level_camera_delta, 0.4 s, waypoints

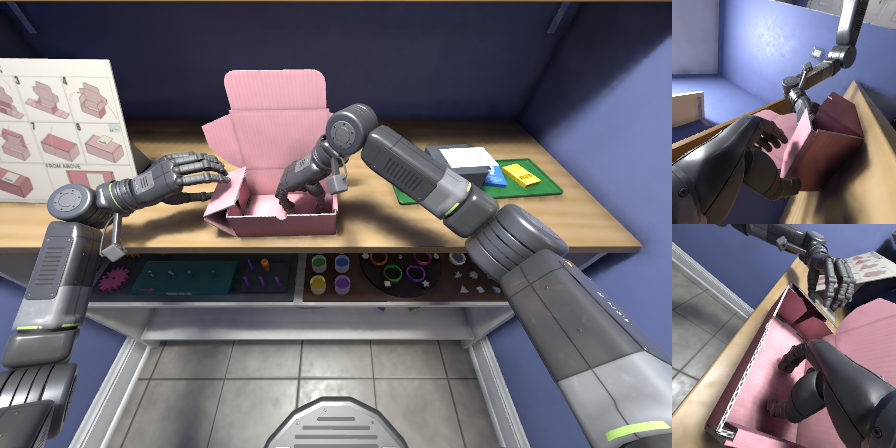R -73 398 399, 3 99 12, -100 2 7, 48, tips 15 15 125, 23 76 125, 6 79 125, -10 40 66, -21 39 60. L -253 339 400, 67 49 55, -64 76 9, 55, tips 15 -12 124, 21 -82 125, 4 -82 125, -13 -83 121, -27 -85 110. Base. Head 0 40. Camera 1267, 0 75 66, 100 0 0

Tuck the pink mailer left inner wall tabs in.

R502511500499500497505t500500500i502510501m500500500r500500500l500500500 L506500501500500500499t500500500m500500500r500501500l500500500 B500500500
